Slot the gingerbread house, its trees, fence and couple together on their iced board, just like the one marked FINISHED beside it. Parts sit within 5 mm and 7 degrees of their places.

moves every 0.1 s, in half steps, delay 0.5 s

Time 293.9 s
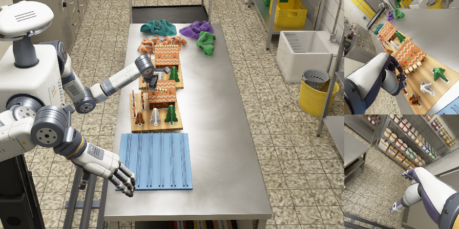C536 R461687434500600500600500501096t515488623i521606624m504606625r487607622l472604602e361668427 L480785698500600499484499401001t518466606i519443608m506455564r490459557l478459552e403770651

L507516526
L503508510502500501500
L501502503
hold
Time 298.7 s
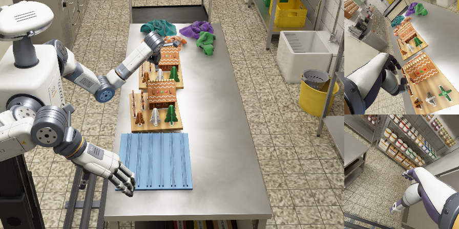C536 R461687434500600500600500501096t515488623i521606624m504606625r487607622l472604602e361669427 L483760705500600500511500401016t517475607i517431608m506457574r490459566l478461560e423760657

hold
hold
hold
hold
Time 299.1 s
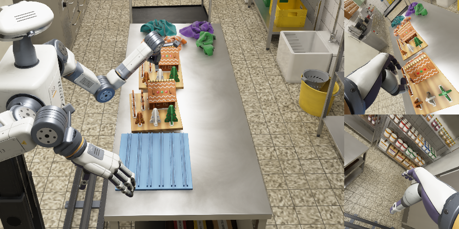C536 R461687434500600500600500501096t515488623i521606624m504606625r487607622l472604602e361669427 L483760705500600500511500401016t517475607i517431608m506457574r490459566l478461560e423760657

hold
hold
hold
hold
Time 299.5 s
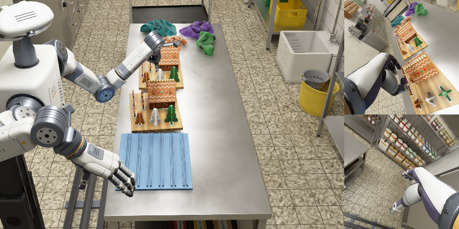C536 R461687434500600500600500501096t515488623i521606624m504606625r487607622l472604602e361669427 L483760705500600500511500401016t517475607i517431608m506457574r490459566l478461560e423760657

done
